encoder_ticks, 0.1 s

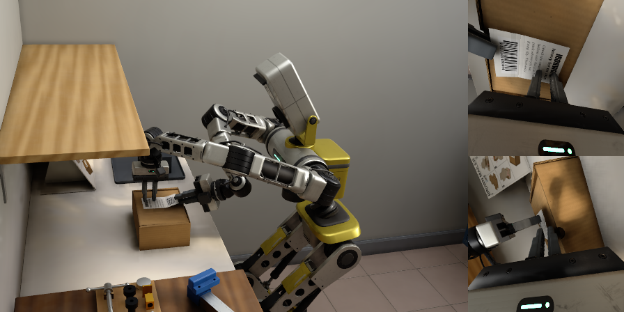R joints 115 -16 -111 91 61 -105 38, 470 61 903, 84 -39 -37, -34 16 -93, 8. L joints 113 -1 -115 46 122 -88 -50, 561 21 897, 4 0 -100, 100 -2 4, 18. Torso joints 238. Base. Camera 784 1537 1779, -28 -86 -43, -96 28 7
3352,1861,781,3084,2740,849,2476,8,3329,2038,742,2572,3435,1052,1483,18,238,0,0,2048

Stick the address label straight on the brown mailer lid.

3370,1847,790,3090,2764,841,2486,12,3321,2038,740,2575,3434,1058,1483,18,238,0,0,2048
